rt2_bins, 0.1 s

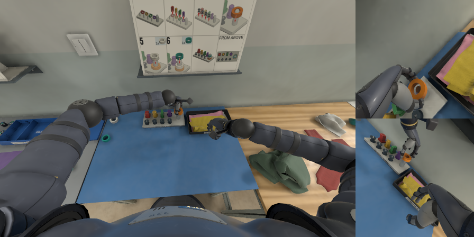R 453 -189 108, 0 0 -100, 96 28 0, 39, tips 15 20 125, 24 74 126, 6 74 126, -10 40 66, -21 39 59. L 632 -4 94, -2 -7 -100, -98 21 0, 51, tips 15 -13 124, 24 -78 125, 6 -78 125, -10 -43 56, -22 -42 50. Base. Head 0 52. Camera 125 0 658, 62 0 -79, 0 -100 0

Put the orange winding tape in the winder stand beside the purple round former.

0 128 128 128 128 128 128 150 128 128 128 128 128 128 128 128 128 128 128 128 128 128 128 128 128 126 128 128 128 160 128 128 128 128 128 128 128 128 128 128 128 128 128 128 128 128 128 128 128 128
